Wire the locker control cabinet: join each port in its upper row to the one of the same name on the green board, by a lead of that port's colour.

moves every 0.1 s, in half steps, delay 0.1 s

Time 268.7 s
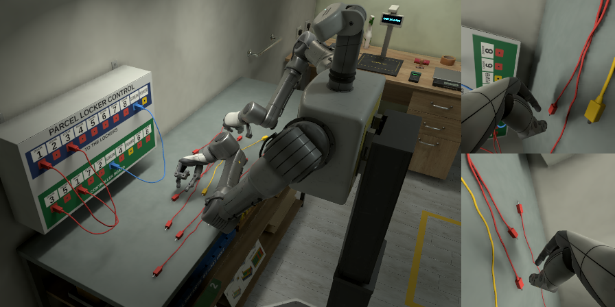C534 R515738646521578559406501533010t515532634i516569635m507547580r489543571e584637640 L464744550466576445585500448010t516468634i516430635m507453580r489456571e502709477

R516528549503518501500 L481504507e473478512
R509516529503512501500 L489502504e480484510
R504506511 L496500500
R503500501
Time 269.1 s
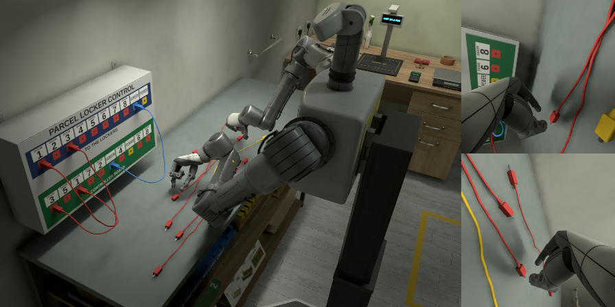C534 R519745658529577556411500546010t515532634i516569635m507547580r489543571e584641639 L459746552466576445585500448010t516468634i516430635m507453580r489456571e496705478

hold
hold
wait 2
R499496496 L500498496
R498496494 L500498494
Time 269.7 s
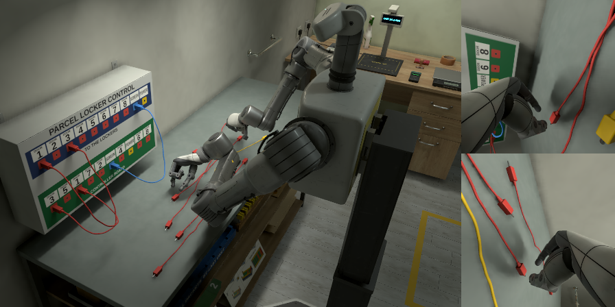C534 R519746659530577557412500547010t515532634i516569635m507547580r489543571e584641639 L459746552466577445585500447010t516468634i516430635m507453580r489456571e496705478

hold
hold
hold
R503506501 L498506494
